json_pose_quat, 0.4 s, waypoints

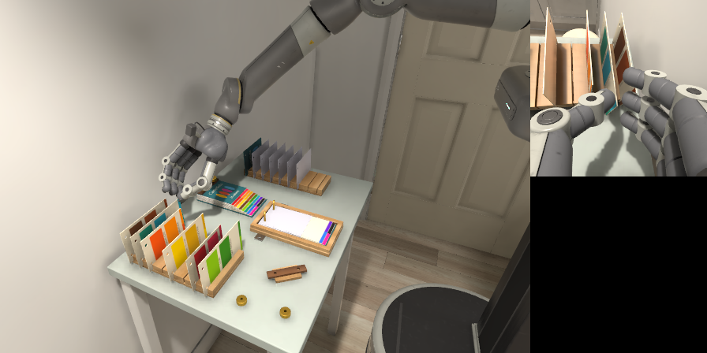R 832 297 122, 29 67 -69, 95 -25 16, 7, tips 0 -16 176, 30 13 178, 0 14 178, -30 14 178. Base. Camera 369 869 599, 32 -79 -53, -93 -37 -1
{"arm": {"position": [0.832, 0.297, 0.122], "rotation": [0.179, -0.709, -0.584, -0.353], "gripper": 0.007, "thumb": [0.000, -0.016, 0.176], "index": [0.030, 0.013, 0.178], "middle": [0.000, 0.014, 0.178], "ring": [-0.030, 0.014, 0.178]}, "base": [0.000, 0.000, 0.000]}

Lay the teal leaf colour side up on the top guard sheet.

{"arm": {"position": [0.834, 0.298, 0.116], "rotation": [0.173, -0.707, -0.586, -0.355], "gripper": 0.006, "index": [0.030, 0.014, 0.178]}}
